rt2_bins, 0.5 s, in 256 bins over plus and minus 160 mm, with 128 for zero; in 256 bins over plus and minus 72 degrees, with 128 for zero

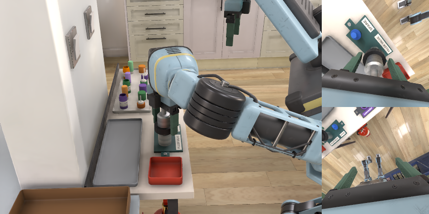R 412 -132 1131, 0 0 -100, 0 -100 0, 110. L 553 139 930, 0 1 -100, -84 54 1, 73. Base. Camera 255 940 1477, 31 -81 -49, -94 -34 -3

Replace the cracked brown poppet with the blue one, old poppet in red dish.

0 128 128 128 128 128 128 0 129 128 127 127 128 25 86 128 128 128
